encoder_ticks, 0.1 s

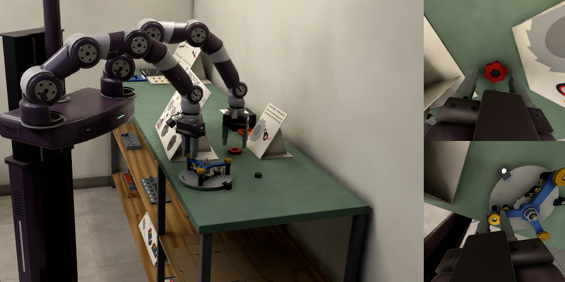R joints -56 52 20 66 0 42 -24, 340 221 75, 0 0 -100, 98 -19 0, 25. L joints 43 45 33 70 0 32 56, 392 498 40, 1 1 -100, 99 16 1, 69. Torso joints 790. Base. Camera 1165 -1319 756, -41 85 -34, 89 45 4
1414,2637,2276,2802,2049,2522,1780,25,2537,2558,2426,2839,2048,2411,2688,69,790,0,0,2048

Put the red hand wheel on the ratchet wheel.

1414,2636,2277,2801,2048,2524,2122,15,2537,2558,2426,2839,2048,2411,2688,69,790,0,0,2048
